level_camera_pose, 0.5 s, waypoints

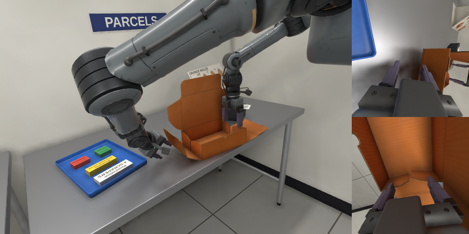R 241 404 915, 1 100 0, -49 0 87, 87. L -92 437 750, 33 68 65, 66 -66 36, 56. Base. Camera 490, -3 36 93, 100 9 0
R560601479501600500451500587087 L477609438533568565566434536056 B500500500

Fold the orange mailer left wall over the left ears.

R561603478500600500451500587090 L490603444542558570556423530056
